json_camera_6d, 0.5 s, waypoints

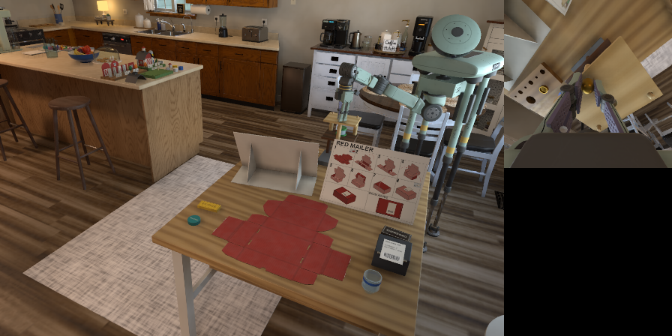R 472 -270 1841, -2 88 48, -32 -46 83, 20. Base. Camera 927, 2 -88 -48
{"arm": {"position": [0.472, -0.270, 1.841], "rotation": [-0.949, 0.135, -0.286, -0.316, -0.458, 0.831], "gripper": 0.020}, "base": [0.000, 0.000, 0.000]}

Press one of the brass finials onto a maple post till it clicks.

{"arm": {"position": [0.471, -0.260, 1.847], "rotation": [-0.949, 0.135, -0.286, -0.316, -0.458, 0.831], "gripper": 0.010}, "base": [0.000, 0.000, 0.000]}
